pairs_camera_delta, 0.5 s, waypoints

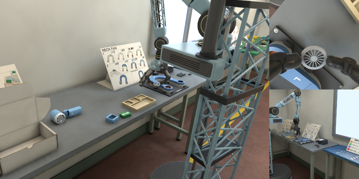R 149 -38 1492, -7 91 40, -100 -5 -6, 41, tips 0 -33 158, 30 105 170, 0 30 160, -30 106 171. Base. Camera 626, 7 -91 -40

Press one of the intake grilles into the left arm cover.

position x=+83 y=-8 z=+41 rotation rx=+0.1 ry=-1.2 rz=-1.0 grip=-15 thumb thumb_x=+0 thumb_y=+3 thumb_z=-1 index index_x=+0 index_y=+0 index_z=+0 middle middle_x=+0 middle_y=-4 middle_z=-1 ring ring_x=+0 ring_y=+0 ring_z=+0
